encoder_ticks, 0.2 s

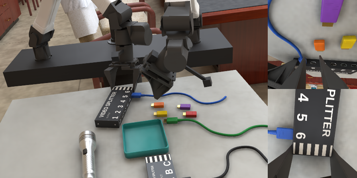R joints 61 35 98 43 103 -106, 331 26 19, 22 -6 -97, -23 -97 1, 70. L joints 14 37 89 59 51 -86, 418 137 39, -22 -59 -78, 97 -18 -14, 27. Camera 1270 110 513, -88 -5 -47, 1 99 -11
2741,2451,3166,2538,3217,840,70,2205,2472,3063,2719,2631,1070,27

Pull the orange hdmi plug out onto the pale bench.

2744,2449,3171,2532,3217,809,60,2212,2472,3062,2757,2606,1113,27
